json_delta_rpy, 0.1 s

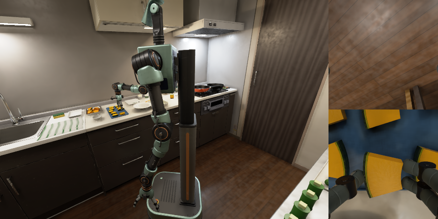R 595 -385 900, 1 0 -100, 68 -73 0, 43, tips 0 -30 145, 12 29 146, -12 30 146. L 139 316 504, 10 9 -99, -99 4 -9, 126, tips 0 75 145, 12 -74 147, -12 -74 147. Base. Camera -116 834 1359, 18 -92 -36, -98 -17 -6

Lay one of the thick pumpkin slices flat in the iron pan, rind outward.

{"right": {"position": {"x": 3.2, "y": -4.0, "z": 17.4}, "rotation": {"roll": 0.0, "pitch": -0.9, "yaw": 7.4}, "grip": 0.22}}
